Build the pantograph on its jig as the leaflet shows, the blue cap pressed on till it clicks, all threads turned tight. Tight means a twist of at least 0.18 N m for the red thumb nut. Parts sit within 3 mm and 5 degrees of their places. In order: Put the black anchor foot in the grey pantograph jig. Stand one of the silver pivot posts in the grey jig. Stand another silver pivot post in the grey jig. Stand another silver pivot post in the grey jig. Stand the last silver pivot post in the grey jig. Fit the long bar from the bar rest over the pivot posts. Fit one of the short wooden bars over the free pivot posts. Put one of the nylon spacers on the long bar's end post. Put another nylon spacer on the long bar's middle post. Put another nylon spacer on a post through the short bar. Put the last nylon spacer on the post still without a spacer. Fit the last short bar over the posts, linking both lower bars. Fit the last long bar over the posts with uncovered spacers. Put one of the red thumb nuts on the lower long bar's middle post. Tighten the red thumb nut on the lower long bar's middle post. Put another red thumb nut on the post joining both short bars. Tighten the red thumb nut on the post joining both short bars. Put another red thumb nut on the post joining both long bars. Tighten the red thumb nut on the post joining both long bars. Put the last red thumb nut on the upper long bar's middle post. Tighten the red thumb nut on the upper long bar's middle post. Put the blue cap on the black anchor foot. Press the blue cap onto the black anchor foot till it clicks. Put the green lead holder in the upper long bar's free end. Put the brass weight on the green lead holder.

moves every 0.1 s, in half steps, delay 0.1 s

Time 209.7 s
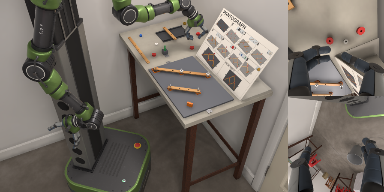C543 R388786486447585504580552471126t500425646i512574647m488574647e391672480 L562748632507600498600493494024t500521629i512480631m488480630e468679590

L530520497502494502500
hold
hold
hold
hold
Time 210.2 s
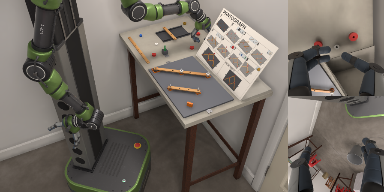C543 R388786485447584504580552471126t500425646i512574647m488574647e391672480 L569753633503600500600497499024t500521629i512480631m488480630e476677594

hold
L487484489
L477470479
L467460472
L465458470
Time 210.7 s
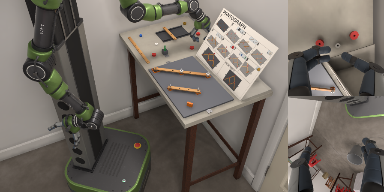C543 R388786486447584504580552471126t500425646i512574647m488574647e391672480 L567750631504600500600496499024t500521629i512480631m488480630e471678591

L465458470
L467456472
L469458471
L471460473
L479474481
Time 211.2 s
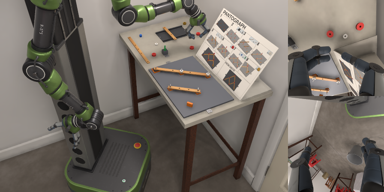C543 R388786485447584504580552471126t500425646i512574647m488574647e391672480 L560740625504600500600496499024t500521629i512480631m488480630e462679586

L490486490
L496496498
hold
hold
B502497504
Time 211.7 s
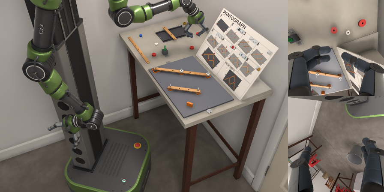C543 R388786485447584504580552471126t500425646i512574647m488574647e391672480 L558738623504600500600496499024t500521629i512480631m488480630e461679586

B507488516
B514476534
B520465550
B525458560
B529454565
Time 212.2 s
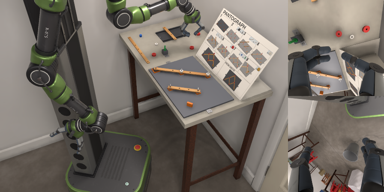C543 R395786473447585498583552478126t500425646i512574647m488574647e399672467 L552738626504600500600496508024t500521629i512480631m488480630e458679579

B529454566
B526459561
B521466550
B515476535
B507489518
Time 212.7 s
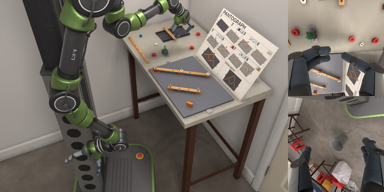C543 R420786441448584487585552498126t500425646i512574647m488574647e424672438 L538737625503600501595496530024t500521629i512480631m488480630e457679560

hold
hold
hold
hold
hold
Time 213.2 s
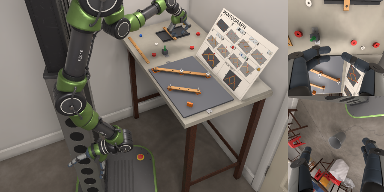C543 R422786440449585485586552500126t500425646i512574647m488574647e428672435 L535738627504600501594496533024t500521629i512480631m488480630e457679558

L530508499500498500500 B500500500
L558520505500496500500
L591532512500494500500
L609538517500492500500
L621542518502492500500
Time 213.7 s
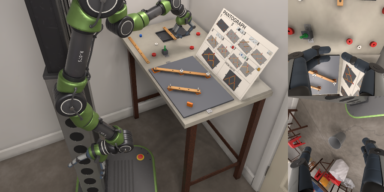C543 R423786439449585485585552500126t500425646i512574647m488574647e428672435 L546742628503600501593497536024t500521629i512480631m488480630e466678566

L623544514502492500500
L605544511502492498500
L576538508
L540526504500496498500
L516510501
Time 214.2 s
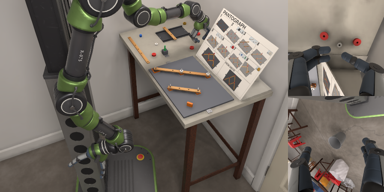C543 R423786439449584485585552500126t500425646i512574647m488574647e428672435 L570752631503600502591497541024t500521629i512480631m488480630e484673576

hold
hold
L498498498
hold
hold
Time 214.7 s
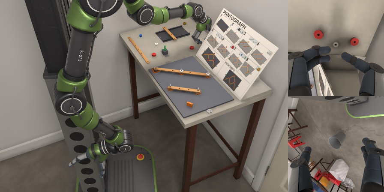C543 R423786439449584485585552500126t500425646i512574647m488574647e428672435 L571752631503600501591496541024t500521629i512480631m488480630e485673576

hold
hold
L496498498
hold
L498498498
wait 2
L500522500
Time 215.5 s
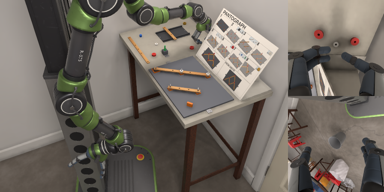C543 R423786439449584485585552500126t500425646i512574647m488574647e428672435 L571752631503600501591496541024t500521629i512480631m488480630e484673576

L500544502
L500556504
L500552504502500500500
L500542502
L500532500
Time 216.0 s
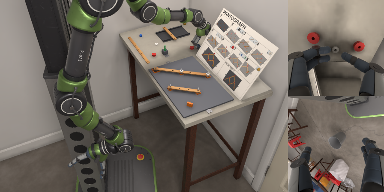C543 R423786439449584485585552500126t500425646i512574647m488574647e428672435 L571763632503600502591496541024t500521629i512480631m488480630e489670580

L498520500
L498512500
hold
hold
Lt500500501m500500501
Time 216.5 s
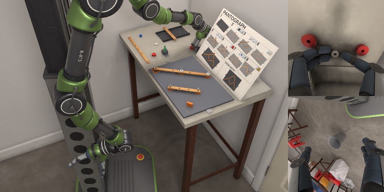C543 R423786439449584485585552500126t500425646i512574647m488574647e428672435 L571766632503600502591496541023t500521629i512480630m488480630e491669581

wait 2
Lt500495500i500505500m500505500
hold
Lt500495500i500505500m500505500
Lt500495500i500505500m500505500
Li500505500m500505500
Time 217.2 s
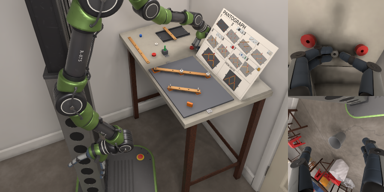C543 R423786439449584485585552500126t500425646i512574647m488574647e428672435 L571766632504600502591496541013t500515629i512485630m488485630e491669581

Lt500496500i500505500m500505500
Lt500496500i500505500m500505500
Lt500500501i500501500m500499500
Lt500499499i500501499m500501499
hold
